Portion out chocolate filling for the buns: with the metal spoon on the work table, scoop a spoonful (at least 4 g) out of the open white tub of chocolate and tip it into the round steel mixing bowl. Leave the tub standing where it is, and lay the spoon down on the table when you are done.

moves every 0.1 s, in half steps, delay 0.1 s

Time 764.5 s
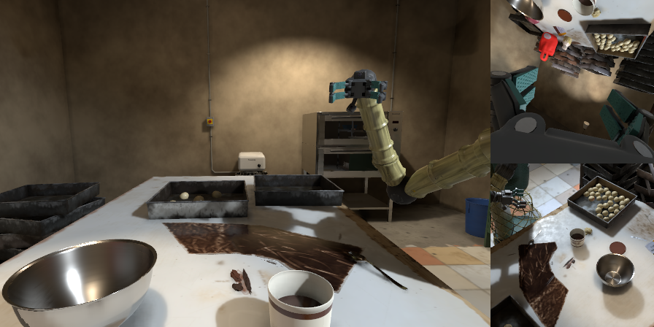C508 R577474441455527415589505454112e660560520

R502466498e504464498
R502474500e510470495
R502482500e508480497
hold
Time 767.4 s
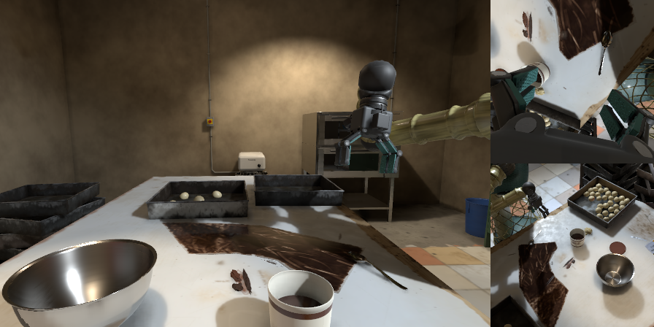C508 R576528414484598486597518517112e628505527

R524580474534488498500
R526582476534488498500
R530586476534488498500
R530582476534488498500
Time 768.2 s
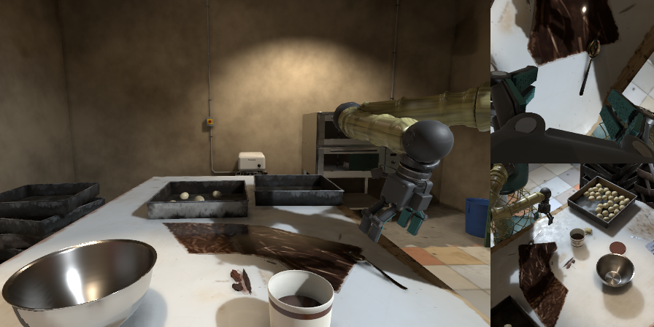C508 R587563405486594532592501538112e593488503

hold
hold
hold
hold
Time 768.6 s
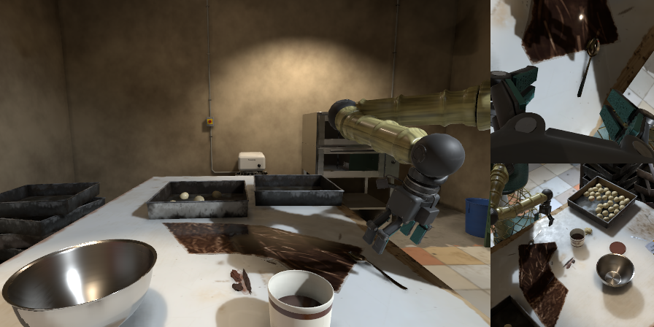C508 R588565404485593535592500539112e592488502

hold
R502498498
hold
R500498498
R500498498
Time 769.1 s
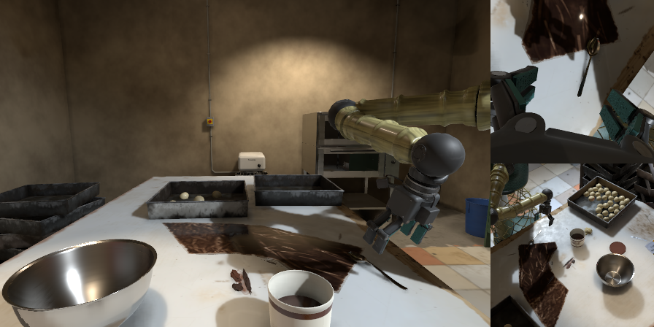C508 R588565404485593535592500539112e592488502

hold
hold
R505516514500500500460
R508534529500500500460
R511548543500500500460
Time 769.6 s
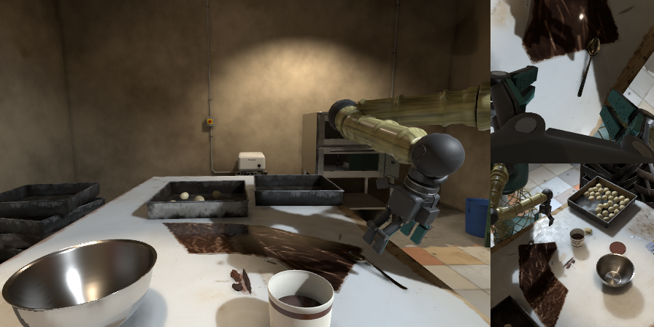C508 R588567406486593535592500539112e594488504

R513556547
R513558545
R511552539
R508544529500500502460
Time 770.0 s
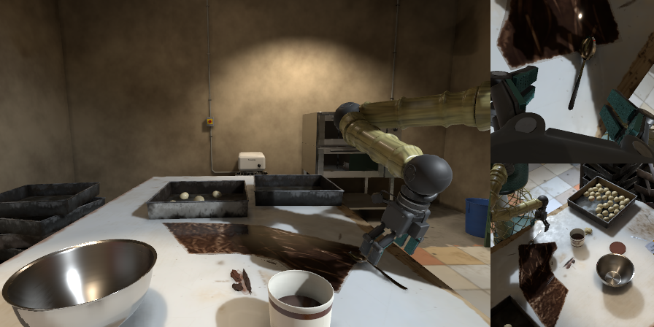C508 R591579416486593535592500539101e601490511

R505536518500500502460
R503528508500500500461
R500524502
R500520500
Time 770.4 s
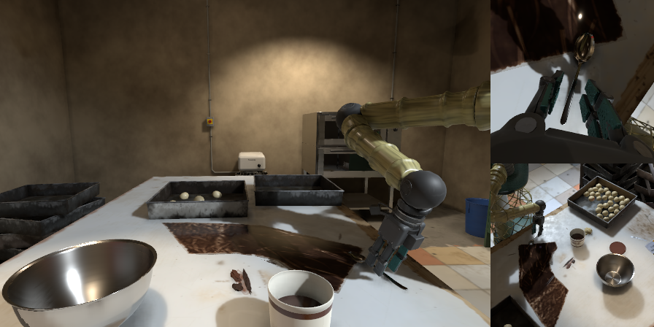C508 R592587419485593535592500539032e601490511

R500516500
R500508500
hold
hold
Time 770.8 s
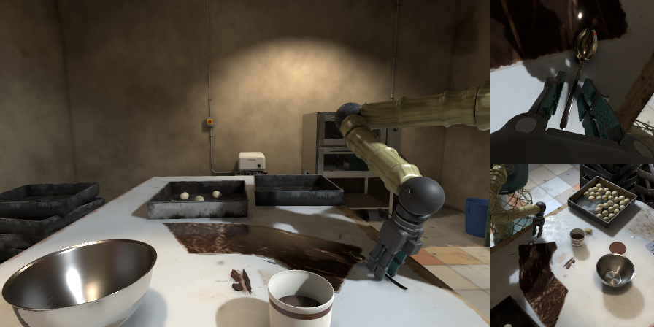C508 R592589419485593535592500539032e601490510

R502502500500500500490
R502500500500500500490
R500498500500500500473
hold
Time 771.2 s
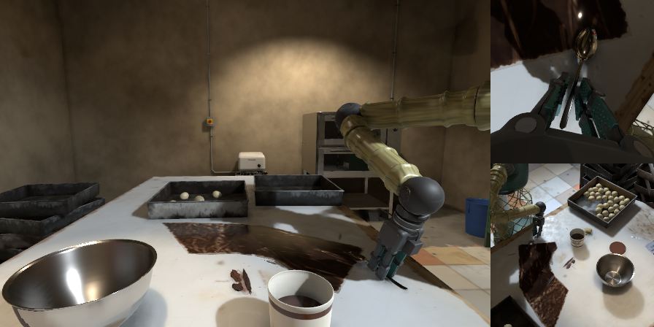C508 R592589419485593535592500539022e601490510

hold
R502496500
R502484498e502494504
R500470498500498500500
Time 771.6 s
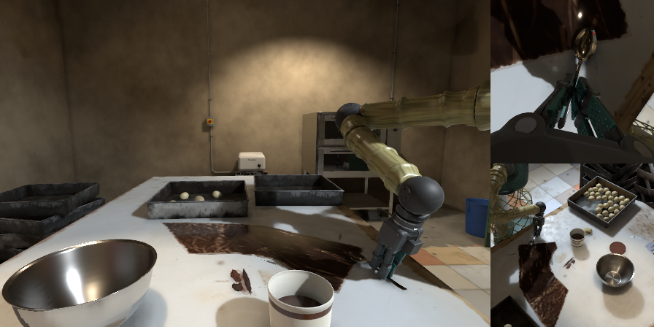C508 R592588419486593535592500539009e601490511

R493458492500494500500
R487448483500488500500
R478442472498480500500
R469440464498474500500
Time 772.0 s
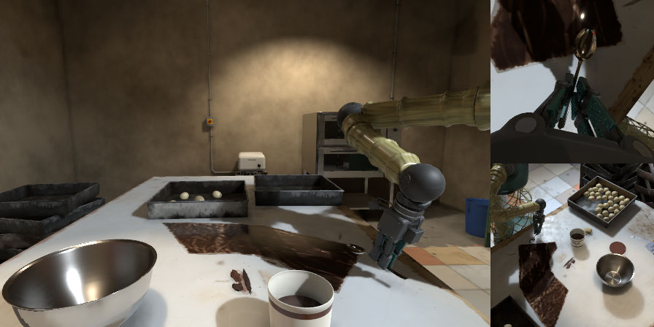C508 R590579417483593533589500546009e603490513

R463440457498468498500
R460442451498466498500
R458444449496464496500
R458446449494464494500
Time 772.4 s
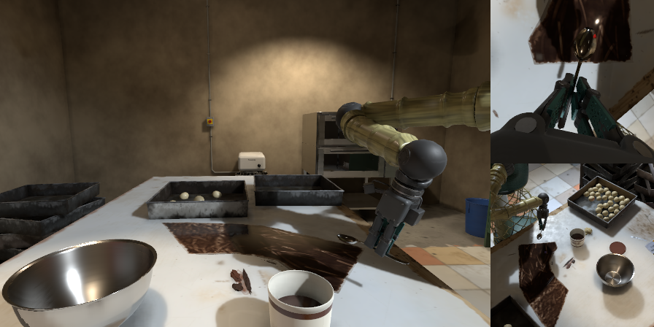C508 R581566407478594526575500566009e600489510

R460450451494464494500
R460454451493464492500
R460460451493464490500
R460464451493466488500
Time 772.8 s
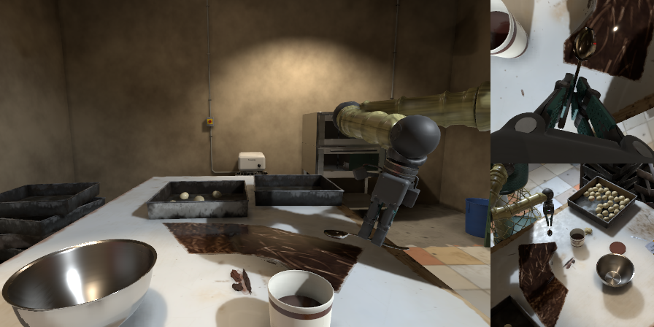C508 R572555397478596515555499584009e596488506

R462468453493466488500
R462472453493466486500
R463478455493468484500
R465482454495468484500
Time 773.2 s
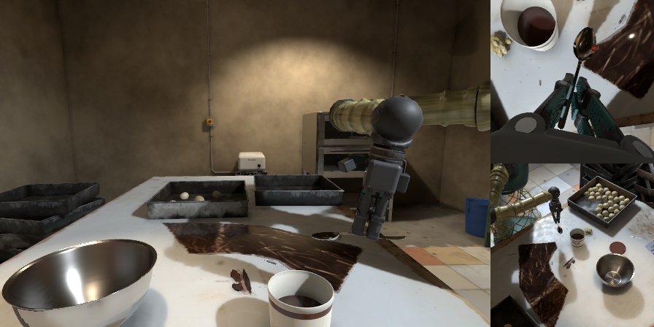C508 R563549386486599505531499595009e590486500

R467488456497468482500
R467490456497468482500
R467494458497470482500
R471496462499472482500
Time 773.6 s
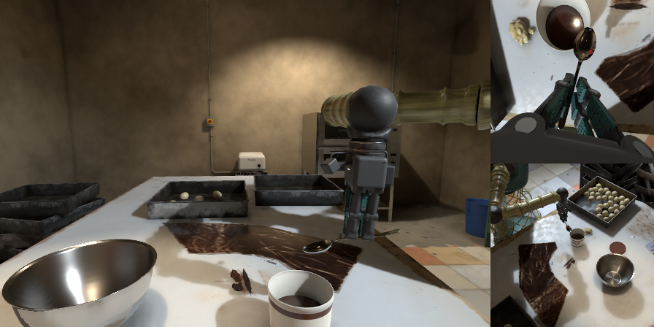C508 R556547377499600501507499600009e583482492

R476496468499476484500
R480498473499482488500
R491498485
R500498496500498500500
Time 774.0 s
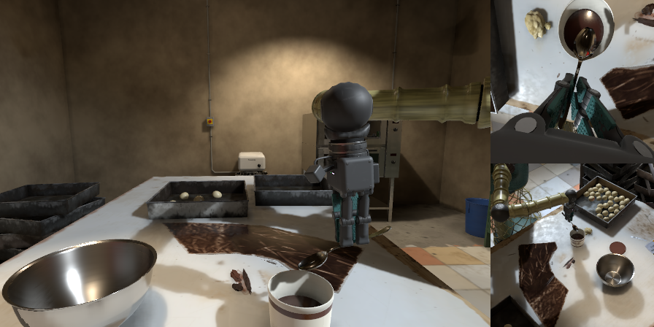C508 R550547370511599501491500600009e578480484

hold
hold
R494504500500500494500
R486508503501500488500
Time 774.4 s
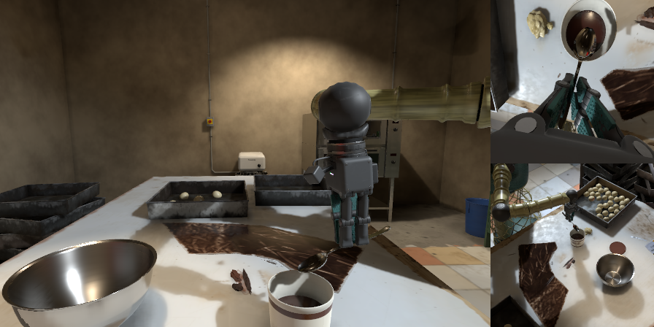C508 R550547370511599501491500600009e578480484

R480516501503500480500
R474522498502500476500e480506469
R468530496504500472500e477508464
R466534497504500470500e475500456
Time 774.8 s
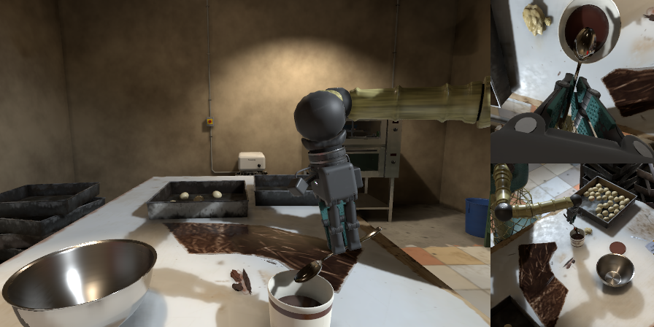C508 R545551371527596502491500600009e574480478

R468534496502500472500e475500454
R472534496502500476500
R480538497503500484500
R484536497501500490500
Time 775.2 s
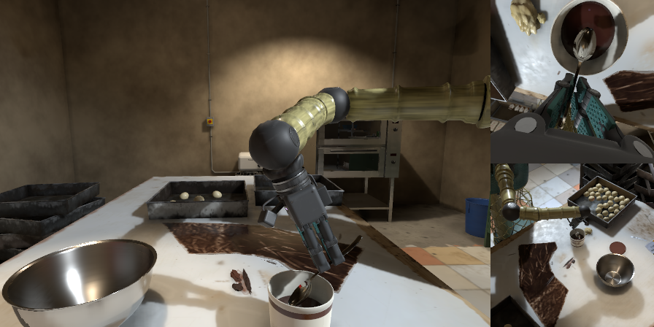C508 R538559370547588504491501600009e569481469

R488534497
R488528499
R492520499
R494510498500500504500
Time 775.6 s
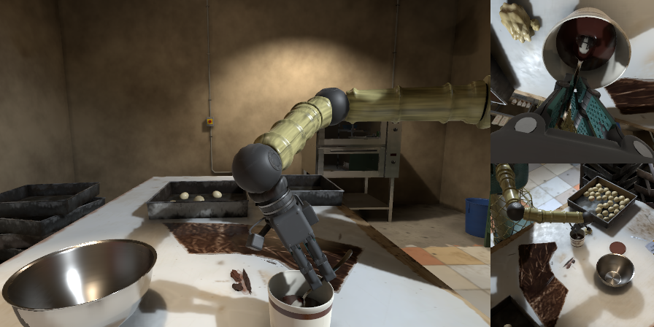C508 R535566370550587504491500600009e567482465

R498504498500500506500
R506500500499500512500
R524488504497500536500
R542476505495500563500
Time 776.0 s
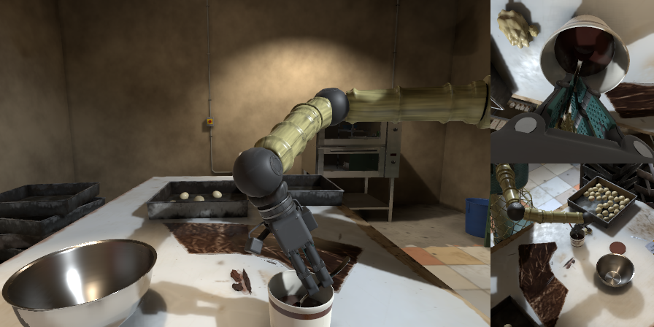C508 R535568370542590504491500600009e570481470

R547476507493500575500
R540488503493500573500
R534500499493500569500
R528498500494500559500
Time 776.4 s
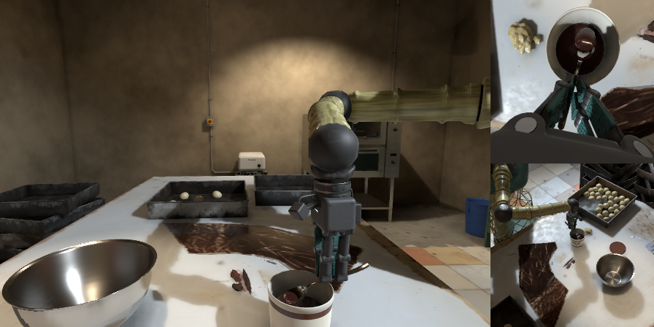C508 R544564371489599500491499600009e579483486

R518488503495500542500
R508486501496500528500
R504492500497500518500
R502494500499500512500
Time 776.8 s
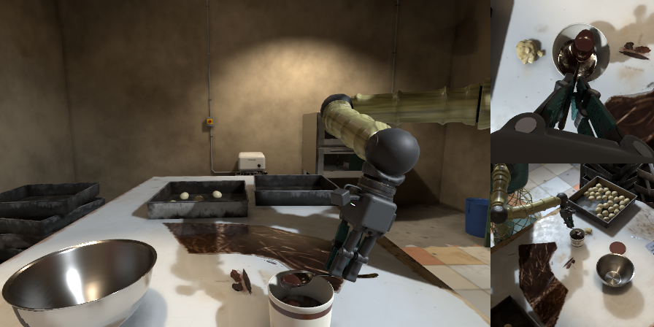C508 R547562371461592496491501600009e582484490

R502490500
R500490500
hold
hold
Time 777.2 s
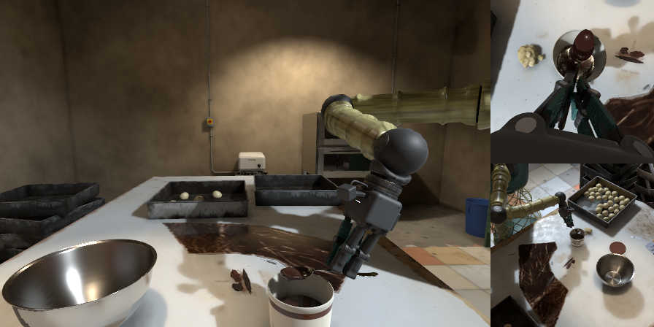C508 R548561371458590495491501600009e582484491

hold
hold
hold
hold
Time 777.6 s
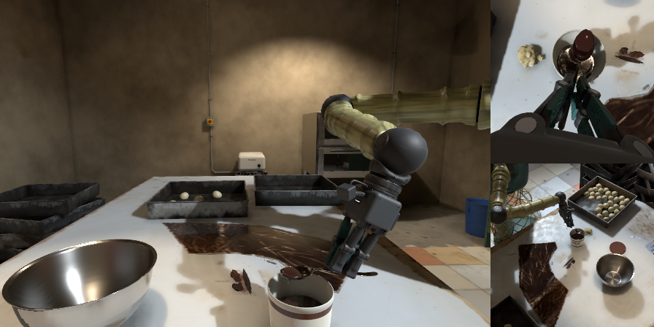C508 R547561371458590496491501600009e582484491

hold
hold
hold
hold
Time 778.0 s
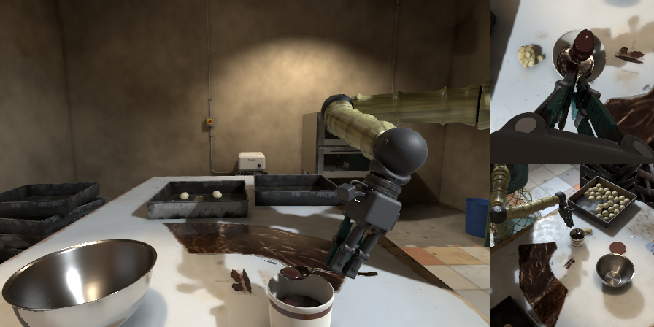C508 R547561371458590496491501600009e582484491

R482490501
R460480503500498500500
R442472506
R430468507500498500500
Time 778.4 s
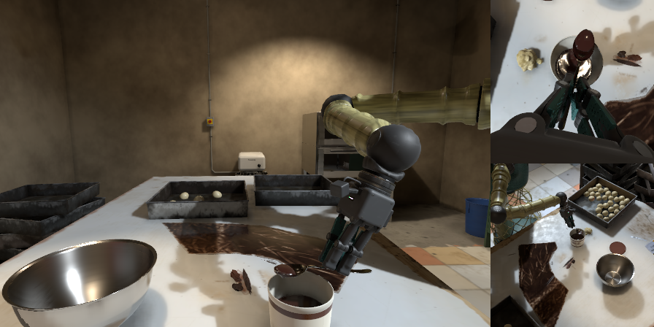C508 R542558372458591495490501599009e583484491

R420468508
R416472508500496502500
R408478509
R402484509500498502500
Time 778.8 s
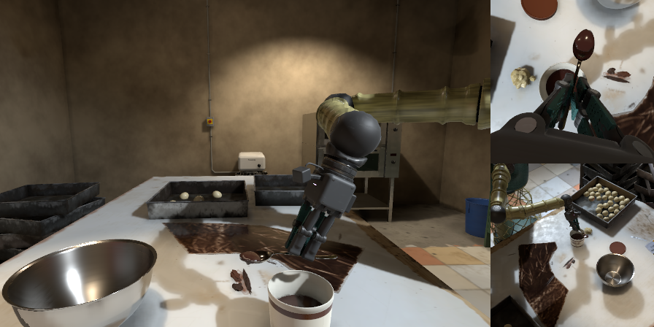C508 R523552374458591494488500599009e582483490

R400492509500496502500
R397496512
R397498512500498502500e480498475
R396498510500496502500
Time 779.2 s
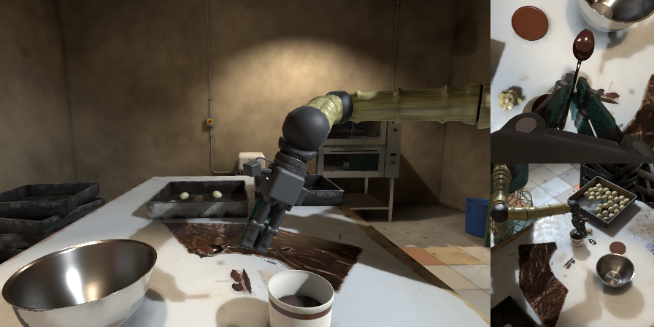C508 R501551376459591494486500599009e578481485

R395500512500496502500
R394496510
R398496509504498502500
R402496509508498501500
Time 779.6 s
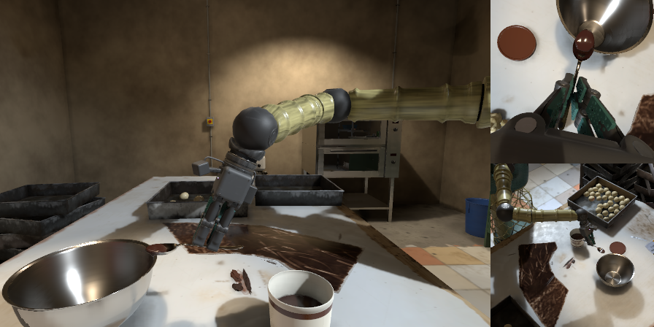C508 R477551379459591493483500599009e572479475

R404496509514498503500
R412496506522498502500
R428494503530500500500e463494410
R444492500534500501500
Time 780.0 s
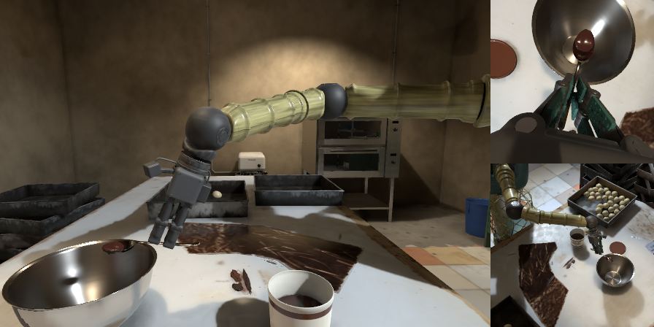C508 R456551382460592503481488598009e565476458

R466492497536500501500
R484490495538500501500
R497492492540498501500
R505492492540498499500
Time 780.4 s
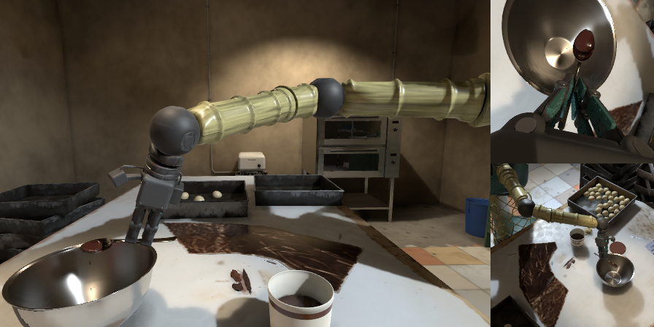C508 R448550383461588527481464591009e560474442

R507494491540498499500
R506494494540498499500
R506496496540496499500
R504498498540496497500
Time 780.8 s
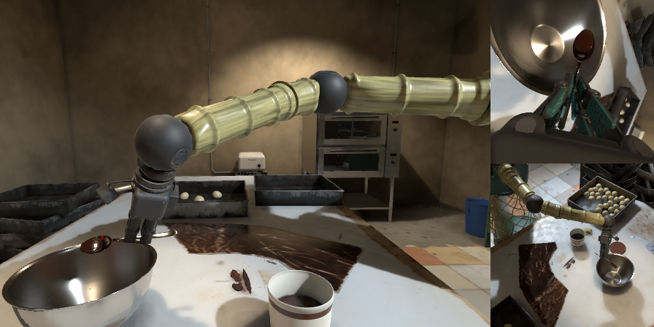C508 R448549382461577550478439576009e558472429

R502502500540496497500
R500504500538494497500
R496506504536492499500
R494506506536492499500
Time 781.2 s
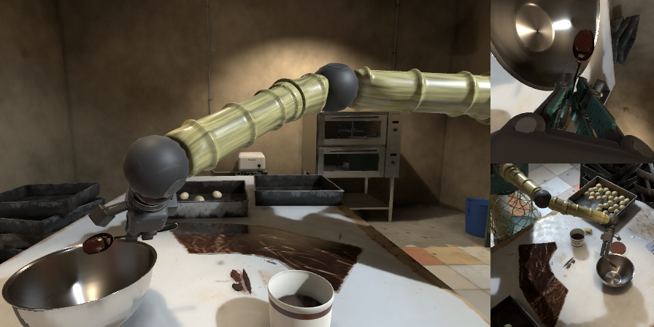C508 R449548381460561569474420555009e556474416

R495506508536492497500
R494504504538492497500
R500494498538492499500e501516462
R504488496536492499500
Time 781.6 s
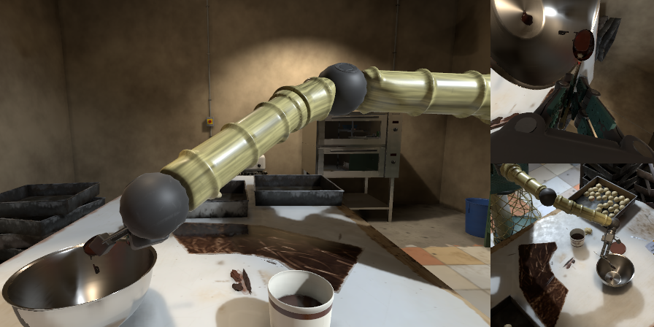C508 R447550382456541580469409529009e556477407

R506488496532490498500
R504490498530492498500
R500492500524494500500
R498494502518494499500
